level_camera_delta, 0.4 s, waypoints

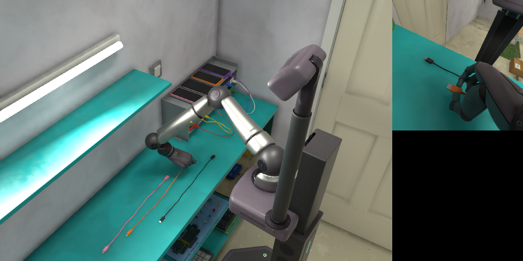R -29 1321 1340, 16 90 40, 92 0 -38, 4, tips 19 33 106, 19 59 108, 6 45 63, -10 43 56, -22 42 51. Base. Camera 2165, 1 64 77, 100 -1 0

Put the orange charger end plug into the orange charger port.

R571408618497461501496t501505498i501493496m500500501r500500500l501499501
